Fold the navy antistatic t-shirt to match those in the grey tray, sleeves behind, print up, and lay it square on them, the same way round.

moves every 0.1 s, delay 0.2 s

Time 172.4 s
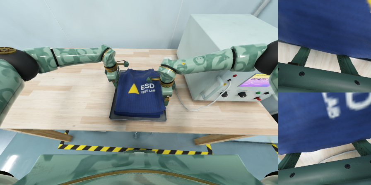C556 R539620325515599500503500600110e591534302 L465619352508600499498500400061e411541304 E500556

R496499499 L503499500
R495499499 L504500500
R495499499 L504500499
R496500500 L503499499
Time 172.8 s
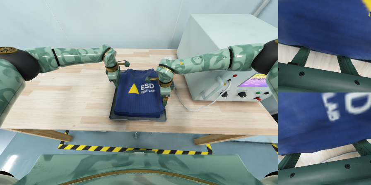C556 R537620325515599500503500600110e590534302 L466619352508600499498500400061e413541304 E500556

R498500500
hold
hold
hold
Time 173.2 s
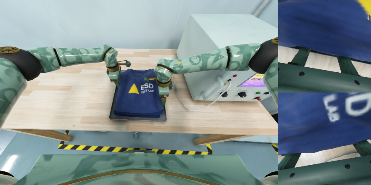C556 R535620325515599500503500600110e589534303 L467619352508600499498500400061e413541304 E500556

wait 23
R504499499 L497500499
R508499499 L493500499
R510499499 L492499500
R511499499 L492499500
R511499500 L492499500
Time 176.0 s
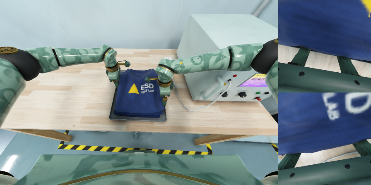C556 R538620325515599500503500600110e591534302 L465619352508600499498500400061e411541304 E500556

R510499500 L492499499
R510499499 L492499499
R510498499 L492498499501501501500
R509492499 L493492499
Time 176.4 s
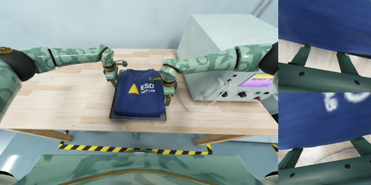C556 R542620325515599500503500600110e595533300 L462619352508600499498500400061e409541303 E500556

R507485499 L493485499500500500500
R506482499 L493481498
R506480499 L493479497
R504473500500500503500 L497472494
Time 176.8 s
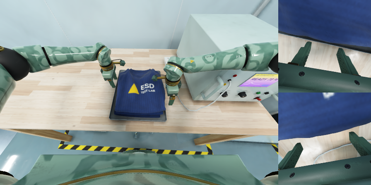C556 R546615325515599500502500600110e599530298 L458615351508600500498500400061e405537302 E500556

R502465500500499506500 L499465490
R501463498500500506500 L500462488
R501462498500500506500 L500462488
R501462500499500506500 L500463488
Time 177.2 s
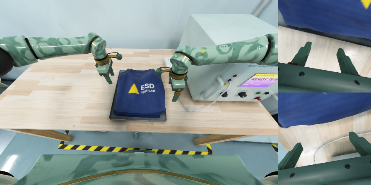C556 R547602325509600500502500600110e605523293 L457601348508600500498501400061e401529299 E500556

R501465500499500506500 L500465489
R500479499500500504500 L500479493
R500493499 L500493497
hold
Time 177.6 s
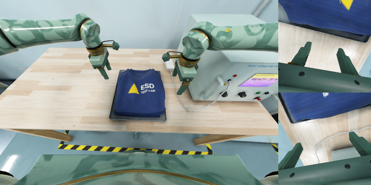C556 R548587325500600500502500600110e609518289 L457586344508600501498501400061e398522297 E500556

hold
R500492493 L497493491500500500540
R501485487 L495487482500500500540
R501482485500500501500 L494484478500500500532
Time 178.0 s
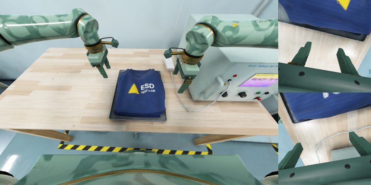C556 R548586324500600500502500600110e610517288 L457585343508600500498500400063e397521296 E500556

R501483485 L494484478
R501484486500500501500 L494485479
R501484486500500501500 L494485480
R501482486500500501500 L494484479
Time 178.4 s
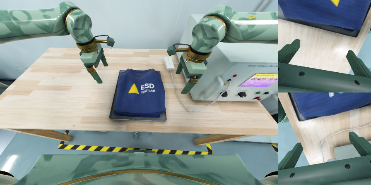C556 R548579318498600500502500600110e613514284 L454579334508600500498500400110e391518291 E500556

R501483485 L494485479
R500483485500500501500 L494485479
R500483486 L493485479
R501483486 L493484479
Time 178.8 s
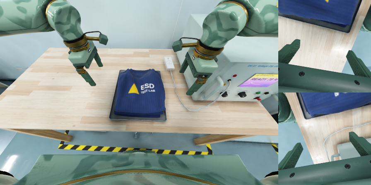C556 R548570311496600500502500600110e616511280 L451571324508600500498500400110e386515285 E500556

R501484487500500501500 L494486481
R501490491 L497491488
hold
hold
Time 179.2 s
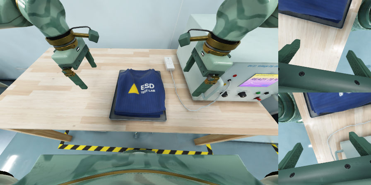C556 R549564307495600501503499600110e618509277 L449566317508600500498501400110e382513280 E500556

hold
L500500499
hold
hold
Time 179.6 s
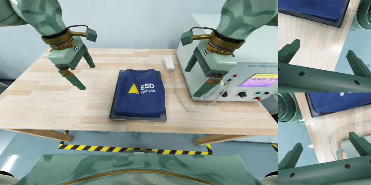C556 R549564306495600500503500600110e618509277 L449566316508600500498500400110e382513280 E500556

hold
hold
hold
hold
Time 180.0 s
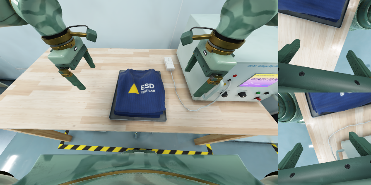C556 R549564306495600500503500600110e618509277 L449566316508600500498500400110e382513280 E500556

hold
hold
hold
hold
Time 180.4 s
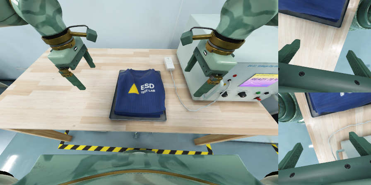C556 R549564306495600500503500600110e618509277 L449566316508600500498500400110e382513280 E500556

done
